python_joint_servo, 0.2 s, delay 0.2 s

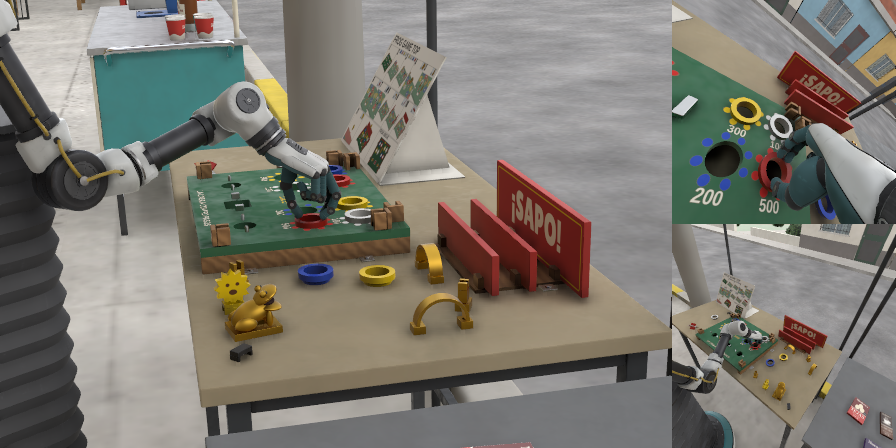R joints 14 9 91 -17 -77 45, 497 -357 70, 2 0 -100, 71 -71 2, 29, tips 15 26 123, 23 70 125, 7 71 125, -10 40 66, -22 39 60. Torso joints 424. Base. Camera -555 -1678 600, 61 73 -31, 76 -65 -4
arm.servo_j([0.246, 0.157, 1.587, -0.300, -1.344, 0.784])
arm.gripper.move(0.029)
arm.move_thumb(0.015, 0.026, 0.123)
arm.move_index(0.023, 0.070, 0.125)
arm.move_middle(0.007, 0.071, 0.125)
arm.move_ring(-0.010, 0.040, 0.066)
arm.move_little(-0.022, 0.039, 0.060)
torso.move(0.424)
base.move(0.000, 0.000, 0.000)

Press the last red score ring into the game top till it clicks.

arm.servo_j([0.245, 0.155, 1.576, -0.298, -1.353, 0.780])
arm.gripper.move(0.070)
arm.move_thumb(0.015, 0.000, 0.124)
arm.move_index(0.024, 0.091, 0.125)
arm.move_middle(0.005, 0.090, 0.125)
arm.move_ring(-0.010, 0.041, 0.067)
arm.move_little(-0.021, 0.040, 0.060)
